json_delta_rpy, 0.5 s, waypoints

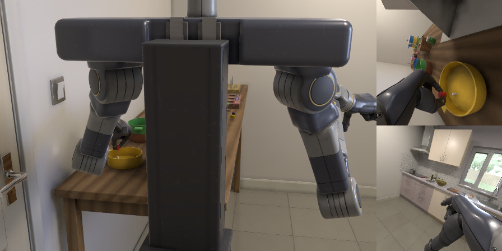R 503 -418 250, 53 -23 -82, 29 -86 43, 72, tips 15 -13 123, 15 106 124, 7 44 74, -10 40 66, -22 39 60. L 619 435 68, 23 41 -88, -87 49 0, 3, tips 16 -34 124, 16 -58 125, 6 -45 63, -10 -43 56, -22 -41 51. Base. Camera -799 -148 596, 94 20 -28, 21 -98 0

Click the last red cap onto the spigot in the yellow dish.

{"right": {"position": {"x": 0.1, "y": 0.0, "z": 0.0}, "thumb": {"thumb_x": 0.1, "thumb_y": 0.0, "thumb_z": 0.0}, "index": {"index_x": 0.8, "index_y": -0.2, "index_z": 0.4}, "middle": {"middle_x": -0.1, "middle_y": 0.0, "middle_z": -0.5}, "ring": {"ring_x": -0.3, "ring_y": 0.1, "ring_z": -0.5}, "little": {"little_x": 0.2, "little_y": 0.0, "little_z": 0.0}}, "left": {"position": {"x": -1.7, "y": 0.8, "z": -31.6}, "rotation": {"roll": -2.0, "pitch": -1.1, "yaw": 0.0}, "grip": 0.00, "thumb": {"thumb_x": 0.5, "thumb_y": -11.0, "thumb_z": -3.0}, "index": {"index_x": 1.5, "index_y": 11.3, "index_z": -3.9}, "middle": {"middle_x": 0.0, "middle_y": 0.0, "middle_z": -0.2}, "ring": {"ring_x": -0.1, "ring_y": -0.3, "ring_z": -0.2}, "little": {"little_x": 0.4, "little_y": 0.0, "little_z": 0.0}}}
